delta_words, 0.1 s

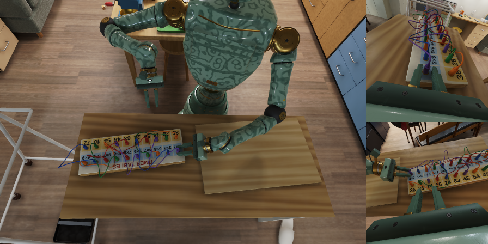R -97 773 481, 10 71 -70, -99 0 -14, 25. L 27 913 326, -88 47 -2, -2 0 100, 24. Base. Camera 1849, 4 89 46, 100 -4 0

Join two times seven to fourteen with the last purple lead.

R up 1 L up 2 tipright 1 open 1 B500500500
